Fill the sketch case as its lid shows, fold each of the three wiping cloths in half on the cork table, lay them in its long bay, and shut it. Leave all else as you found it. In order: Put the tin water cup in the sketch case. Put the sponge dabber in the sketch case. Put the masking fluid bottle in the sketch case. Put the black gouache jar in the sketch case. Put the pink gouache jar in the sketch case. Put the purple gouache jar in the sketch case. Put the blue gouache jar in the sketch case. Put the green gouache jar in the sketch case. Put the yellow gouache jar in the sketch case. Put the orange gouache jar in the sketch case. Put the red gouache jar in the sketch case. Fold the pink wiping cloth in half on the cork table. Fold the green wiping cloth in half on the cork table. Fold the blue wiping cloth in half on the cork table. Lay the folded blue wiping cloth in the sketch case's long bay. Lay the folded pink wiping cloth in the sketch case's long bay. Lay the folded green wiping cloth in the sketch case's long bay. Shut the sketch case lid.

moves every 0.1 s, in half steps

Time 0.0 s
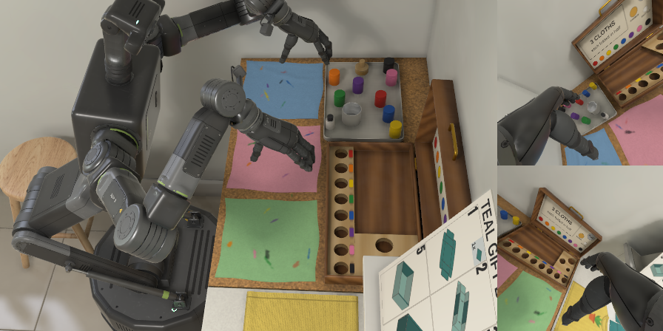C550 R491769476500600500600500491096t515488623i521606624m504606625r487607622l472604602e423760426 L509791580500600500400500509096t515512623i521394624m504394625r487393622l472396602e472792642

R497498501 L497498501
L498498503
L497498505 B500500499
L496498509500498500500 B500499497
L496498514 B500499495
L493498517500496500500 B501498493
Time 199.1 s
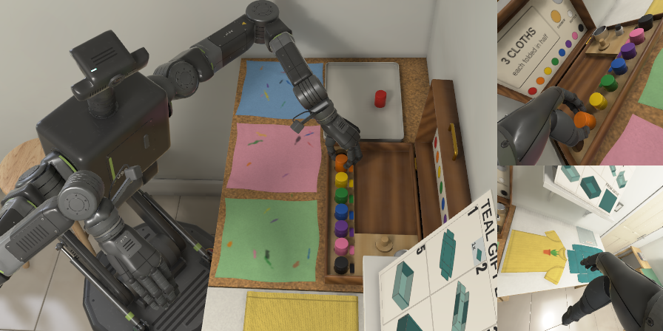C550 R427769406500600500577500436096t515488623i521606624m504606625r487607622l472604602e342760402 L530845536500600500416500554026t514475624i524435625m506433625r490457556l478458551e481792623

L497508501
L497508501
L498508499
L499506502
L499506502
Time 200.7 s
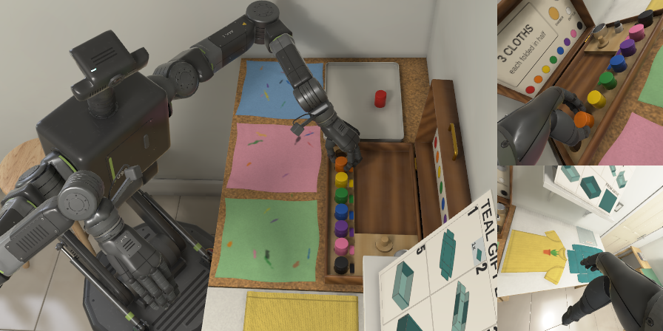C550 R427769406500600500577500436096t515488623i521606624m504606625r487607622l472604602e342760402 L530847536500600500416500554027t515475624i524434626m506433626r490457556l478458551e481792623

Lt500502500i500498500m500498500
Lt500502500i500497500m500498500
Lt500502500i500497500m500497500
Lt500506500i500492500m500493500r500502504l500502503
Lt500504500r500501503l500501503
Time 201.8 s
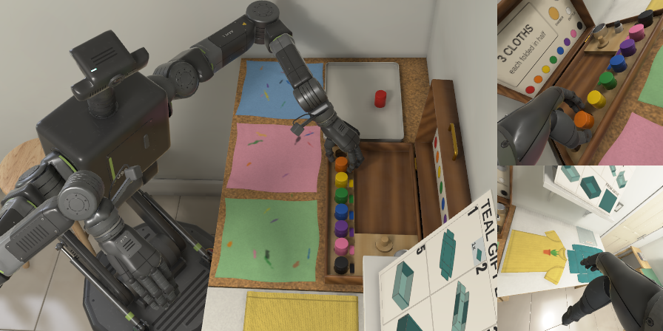C550 R427769406500600500577500436096t515488623i521606624m504606625r487607622l472604602e342760402 L530847536500600500416500554043t515482624i524424626m506424626r490459565l478460558e481792623

L497496501r500500502l501500501
L497492501
L497484501l500501501
L498474499l500501501
L498468499
L497468501
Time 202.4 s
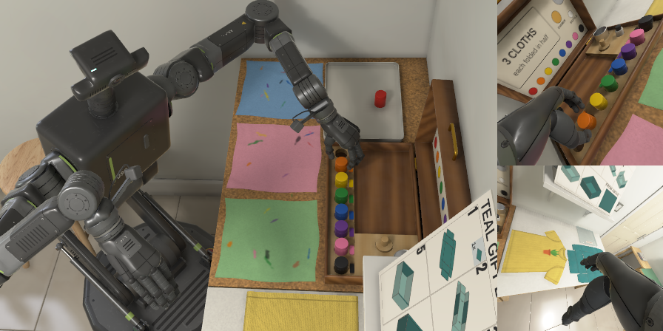C550 R427769406500600500577500436096t515488623i521606624m504606625r487607622l472604602e342760402 L530844536500600500416500554043t515482624i524424626m506424626r490459566l478461560e481792623

L497474501500502500500
hold
hold
hold
L501486503t500502500i500499500m500499500
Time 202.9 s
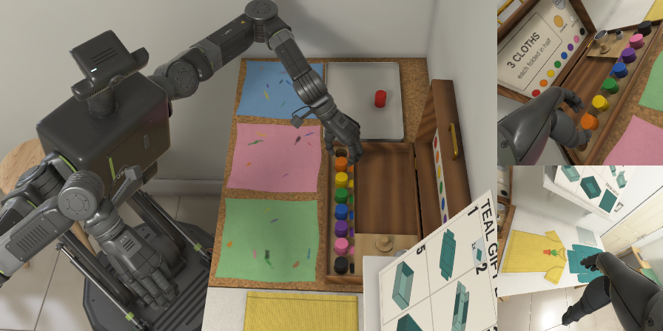C550 R427769406500600500577500436096t515488623i521606624m504606625r487607622l472604602e342760402 L530841536500600500417500555043t515482624i524424626m506424626r490459566l478461560e480791623

L503472509500498500500
L512458525500496500500
L520460542500494500500m500499499
L534468568501490498500
L542484585500488500500
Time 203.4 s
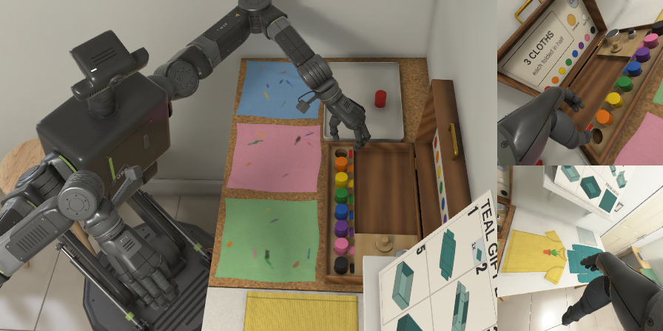C550 R427769406500600500577500436096t515488623i521606624m504606625r487607622l472604602e342760402 L535833545500600500414500551046t515484624i524423626m506422625r490459566l478461560e477785626

L551494601500486500500
L555498605500484500500
L556498608501484498500
L555496605500484500500
L555496605500484500500
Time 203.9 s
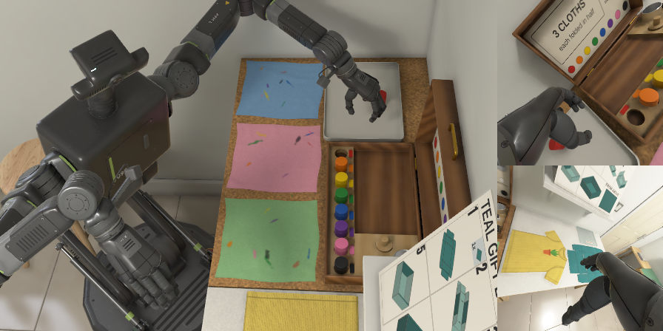C550 R427769406500600500577500436096t515488623i521606624m504606625r487607622l472604602e342760402 L549833570500600500408500540046t515484624i524423626m506422625r490459566l478461560e469773631

L557496607500484500500
L556498608501484498500
L555498605501486498500
L547506596501486498500
L541514580501488498500
